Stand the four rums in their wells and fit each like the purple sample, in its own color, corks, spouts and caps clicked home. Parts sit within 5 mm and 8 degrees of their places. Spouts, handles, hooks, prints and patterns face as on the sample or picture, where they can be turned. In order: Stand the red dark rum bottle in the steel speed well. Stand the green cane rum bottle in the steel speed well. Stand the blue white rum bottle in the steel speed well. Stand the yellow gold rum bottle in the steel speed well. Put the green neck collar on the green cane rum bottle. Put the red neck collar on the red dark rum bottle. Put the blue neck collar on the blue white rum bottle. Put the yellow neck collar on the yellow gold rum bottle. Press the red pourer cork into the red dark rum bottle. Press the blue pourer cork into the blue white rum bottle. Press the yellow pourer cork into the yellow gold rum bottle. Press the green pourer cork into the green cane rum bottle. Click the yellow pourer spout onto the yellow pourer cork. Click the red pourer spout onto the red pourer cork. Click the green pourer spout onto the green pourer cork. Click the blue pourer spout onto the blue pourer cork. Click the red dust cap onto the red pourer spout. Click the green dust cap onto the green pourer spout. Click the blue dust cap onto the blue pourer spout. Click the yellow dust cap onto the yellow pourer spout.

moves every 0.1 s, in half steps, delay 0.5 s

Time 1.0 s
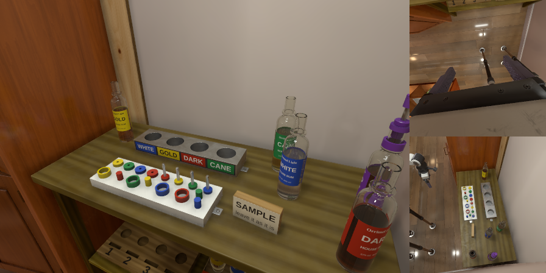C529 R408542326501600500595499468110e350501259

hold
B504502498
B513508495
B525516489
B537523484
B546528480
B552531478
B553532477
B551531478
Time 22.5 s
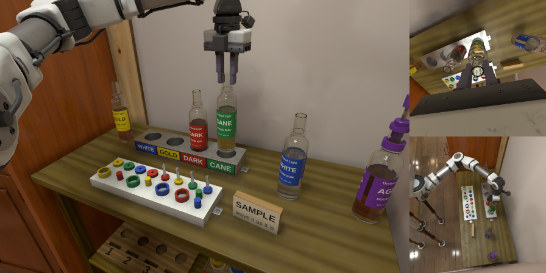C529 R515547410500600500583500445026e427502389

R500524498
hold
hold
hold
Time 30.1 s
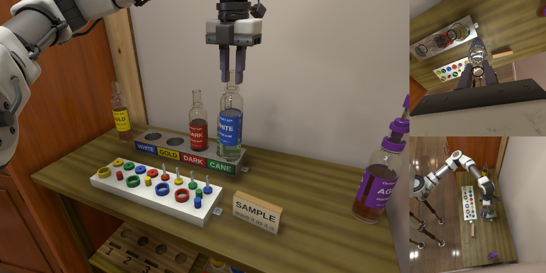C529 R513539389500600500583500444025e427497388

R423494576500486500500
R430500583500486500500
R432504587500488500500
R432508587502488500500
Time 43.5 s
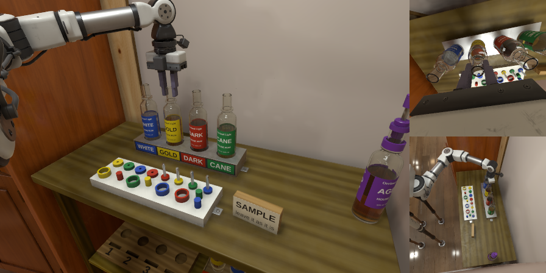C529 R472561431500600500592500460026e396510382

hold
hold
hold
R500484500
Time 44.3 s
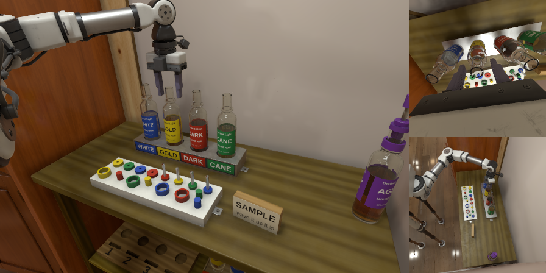C529 R472561431500600500592500460056e396510382

R460510425498518500497
R459544419498524500500
R460562421498526502500
R464574426500526502500
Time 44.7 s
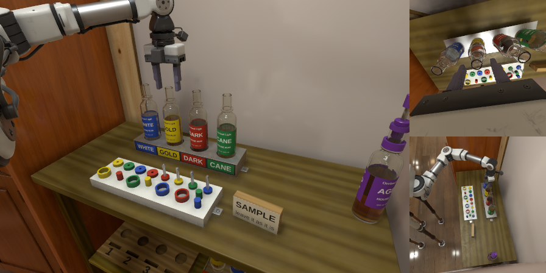C529 R472554429500600500592500460056e396508381

R466578430500526500500
R465580432498526500500
R467580434498526500500
R467580436498526500500
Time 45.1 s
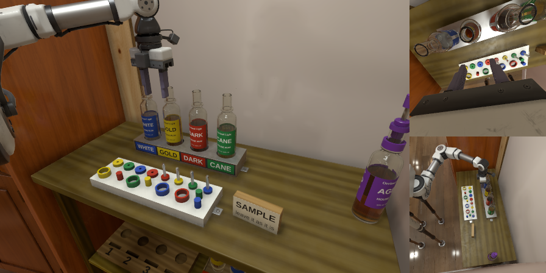C529 R464557415500600500585500448053e385508375

R467578436500526500500e461548453
R470576440500524502500
R474570447500522502500
R480558460500516500500
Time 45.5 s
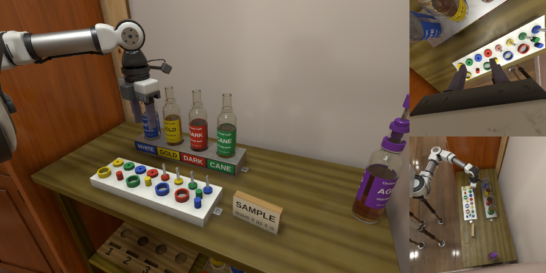C529 R457574400500600500574500433053e374517366

R485542472498508500500
R492526485
R497516494
R498508498500500500500
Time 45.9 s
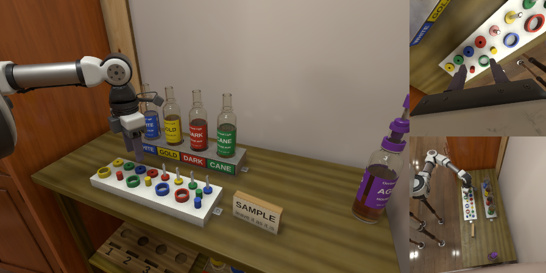C529 R450590387500600500560500420053e365526357

hold
hold
hold
hold
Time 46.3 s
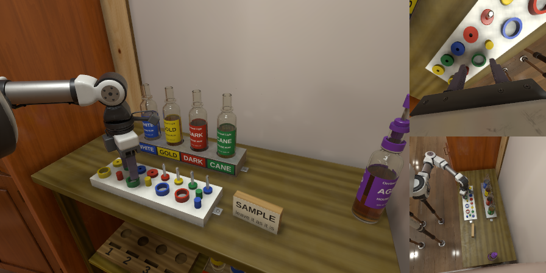C529 R448598382500600500556500417053e362530352

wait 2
R502516500
R502532498
R504536498
R502530498e500522498
R500518498
hold
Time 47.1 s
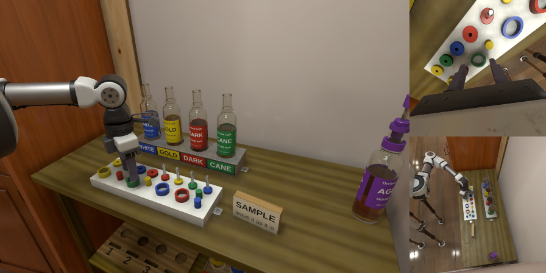C529 R447598381500600500556500417053e362530352

hold
R502500500500500500460
R502500500500500500460
R500500500500500500460
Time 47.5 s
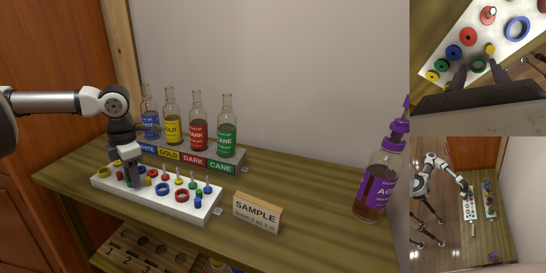C529 R448605381500600500556500417053e363534352

hold
hold
R500500500500500500460
hold
hold
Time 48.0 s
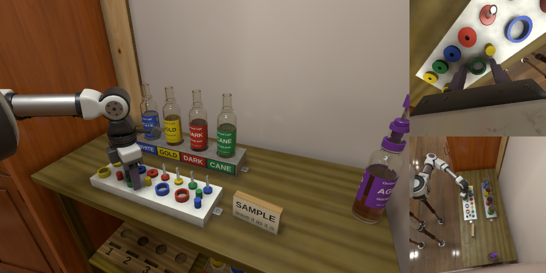C529 R448606381500600500556500417053e363535352

hold
hold
R500486500
R502468500
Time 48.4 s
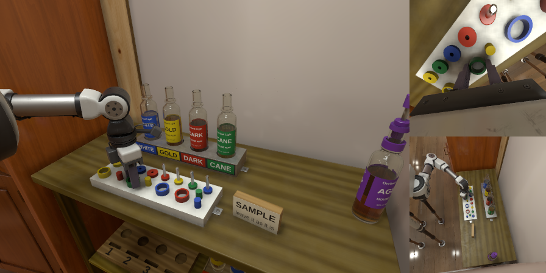C529 R448606381500600500556500417035e363535352

R513450506
R529438511
R550430522e538476553
R567428530
R577428533
R579430533
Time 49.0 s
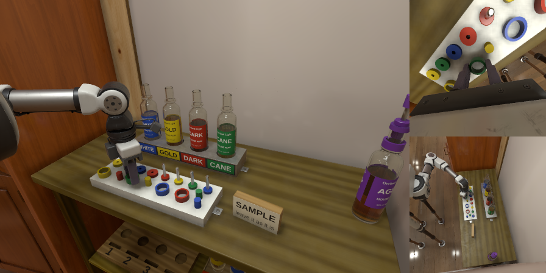C529 R448601381500600500556500417035e362533352

R579430533
R581430533
R581430533
R581432533
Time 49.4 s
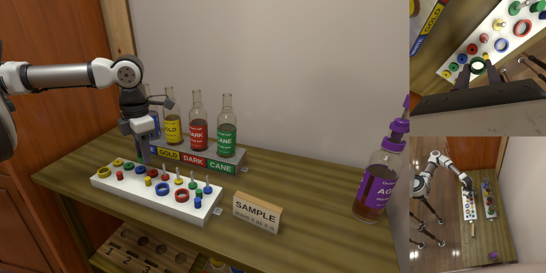C529 R460587386500600499556500417035e370527362

R579432533
R579432533502500498500
R581432535
R581434535
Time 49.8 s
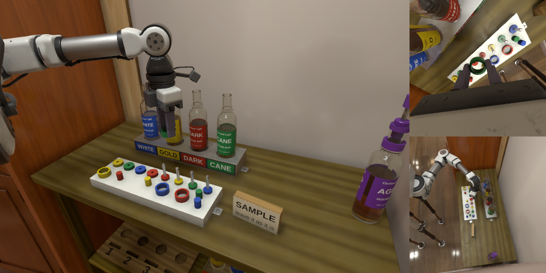C529 R476572393499600499556500417035e385519376

R579444535
R575458532
R563474527
R548486521
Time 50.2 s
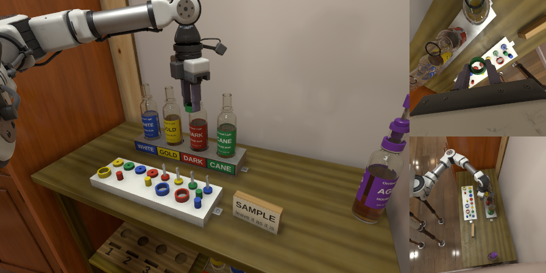C529 R493558400500600500556500417035e402511384

R529492513
R515496508
hold
hold
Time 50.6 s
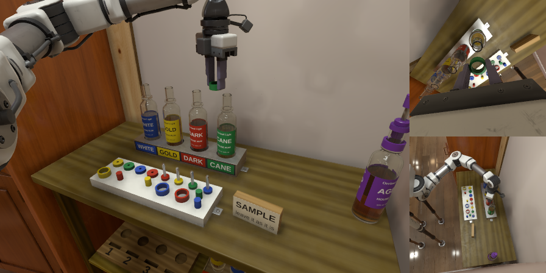C529 R509547407500600500556500417035e420504389

hold
hold
hold
hold
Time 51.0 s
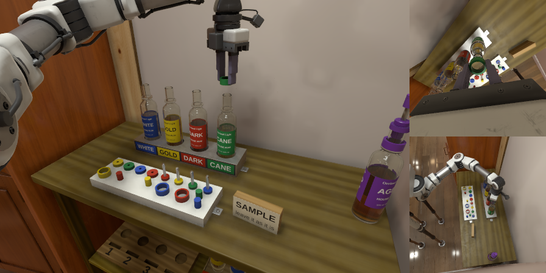C529 R515545409500600500556500417035e428503390

hold
R502520500
R502540500
R502544500
R500536500
R500538500
R500544500
R500544500
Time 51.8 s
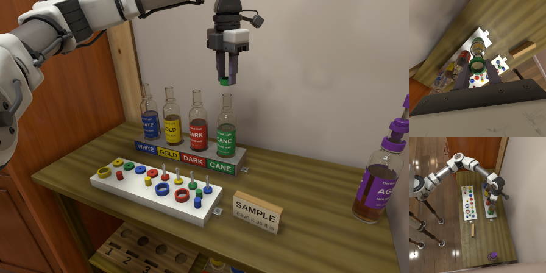C529 R515547409500600500556500417035e428503390

R500540500
R500524500
hold
hold
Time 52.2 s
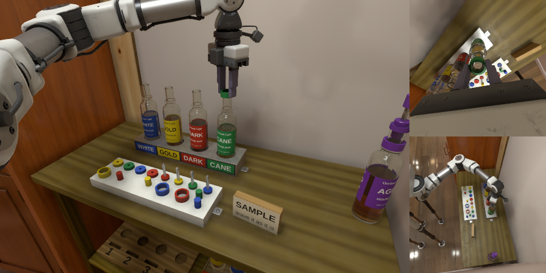C529 R515556409500600500556500417035e427508390

R500500500500500500517
hold
hold
hold
